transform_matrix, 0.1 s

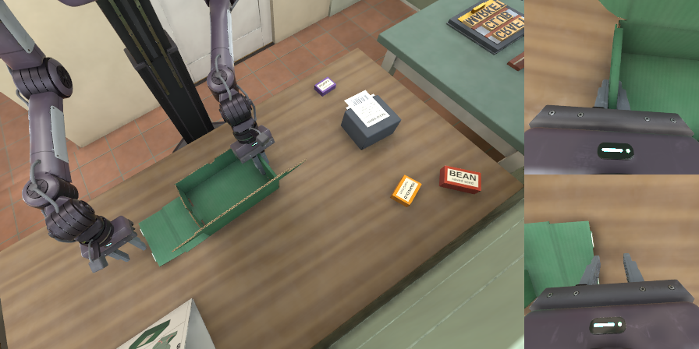R 478 -334 39, 21 1 -98, 4 -100 0, 40. L 468 92 22, 48 2 -88, 5 -100 0, 9. Base. Camera 786 -40 732, -39 15 -91, 54 84 -9
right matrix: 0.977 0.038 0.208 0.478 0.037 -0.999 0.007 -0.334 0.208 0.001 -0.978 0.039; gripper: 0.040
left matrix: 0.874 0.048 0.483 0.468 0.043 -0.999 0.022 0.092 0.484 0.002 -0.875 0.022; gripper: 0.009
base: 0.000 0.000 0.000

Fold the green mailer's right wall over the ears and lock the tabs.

right matrix: 0.977 0.038 0.209 0.478 0.037 -0.999 0.008 -0.340 0.209 0.000 -0.978 0.030
left matrix: 0.862 0.051 0.505 0.466 0.045 -0.999 0.024 0.092 0.506 0.002 -0.863 0.013; gripper: 0.000
